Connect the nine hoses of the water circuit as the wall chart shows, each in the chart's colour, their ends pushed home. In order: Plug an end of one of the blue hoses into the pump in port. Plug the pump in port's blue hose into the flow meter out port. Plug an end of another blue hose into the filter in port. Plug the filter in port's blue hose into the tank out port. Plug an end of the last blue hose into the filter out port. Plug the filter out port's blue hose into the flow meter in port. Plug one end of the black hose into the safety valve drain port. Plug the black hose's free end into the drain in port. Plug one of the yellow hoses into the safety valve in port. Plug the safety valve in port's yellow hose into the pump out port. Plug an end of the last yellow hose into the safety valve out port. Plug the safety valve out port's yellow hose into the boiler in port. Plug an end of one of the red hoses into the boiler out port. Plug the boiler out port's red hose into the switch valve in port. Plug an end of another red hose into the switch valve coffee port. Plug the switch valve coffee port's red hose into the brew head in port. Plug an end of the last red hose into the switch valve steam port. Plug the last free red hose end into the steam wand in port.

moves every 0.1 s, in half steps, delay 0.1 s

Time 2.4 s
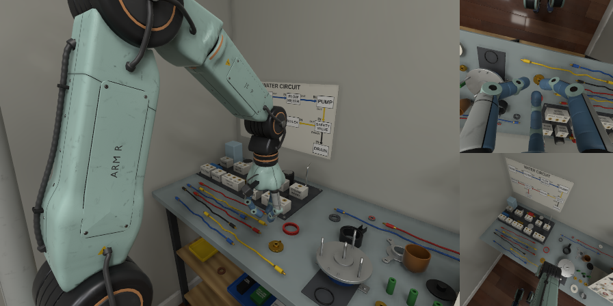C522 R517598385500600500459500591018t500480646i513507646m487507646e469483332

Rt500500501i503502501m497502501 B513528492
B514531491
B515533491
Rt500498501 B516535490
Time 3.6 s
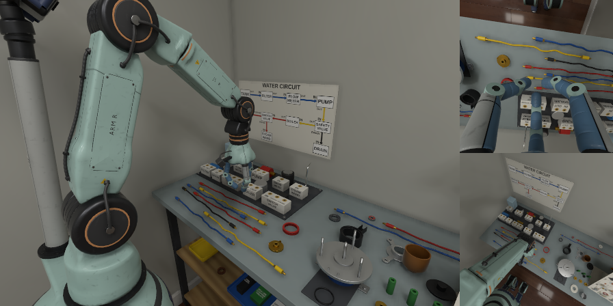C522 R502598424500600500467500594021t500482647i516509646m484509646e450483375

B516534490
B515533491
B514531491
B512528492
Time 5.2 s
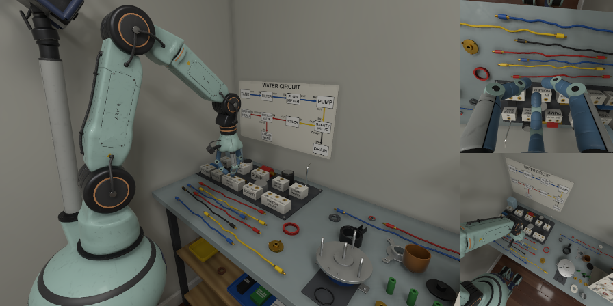C522 R495600451500600500473500596021t500482647i516509646m484509646e440484408

R506586505499506502500
R506598505500508500500
R506594505501506498500
R505572504501504498500
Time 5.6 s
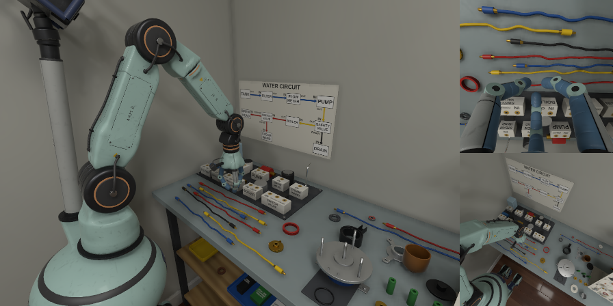C522 R496619452499600500477500597021t500482647i516509646m484509646e450489416

R503546502501504498500
R500522500
hold
hold
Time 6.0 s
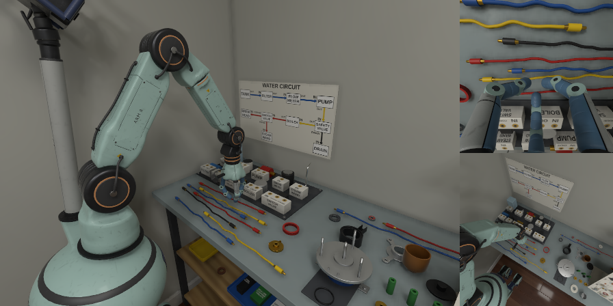C522 R497628453500600500479500598021t500482647i516509646m484509646e456494421

hold
R498520499500498500500
R495542496500496500500
R492558497500496500500
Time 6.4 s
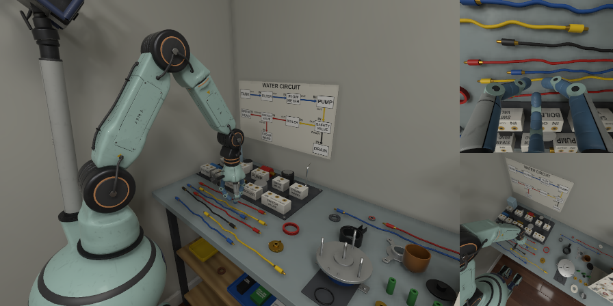C522 R496631452500600500478500598021t500482647i516509646m484509646e457495421

R492562497502496501500
R496548499
R498530499500498500500
R500514500
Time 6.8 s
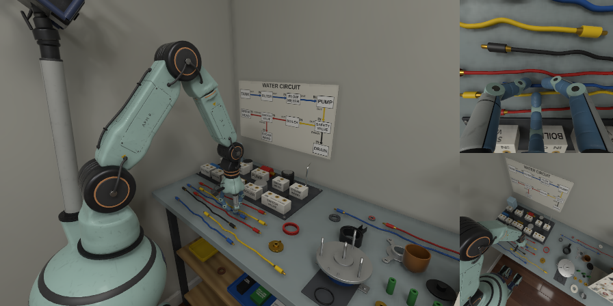C522 R495642452500600500476499597021t500482647i516509646m484509646e463501426

hold
R500500500
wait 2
R500504500
R500508500
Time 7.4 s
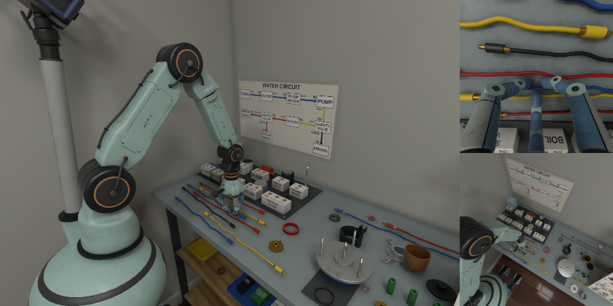C522 R495643452500600500476500597021t500482647i516509646m484509646e464502427

hold
Rm499501501
hold
Rm499501502
Rt500505500i496498500m502499501
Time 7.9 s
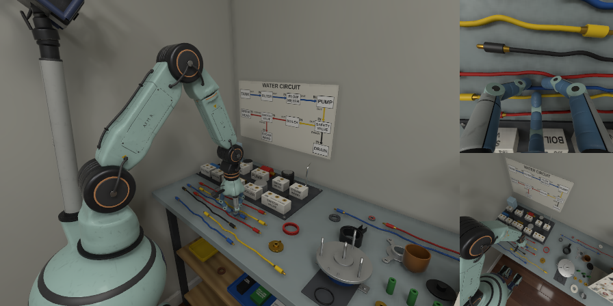C522 R495644452500600501476499597020t500482647i516509646m485509646e464503427

Rm503498501
Rt500505500i496498500m503498500
Rt500505500i496497500m499500500
Rt500505500i496497500m499500500
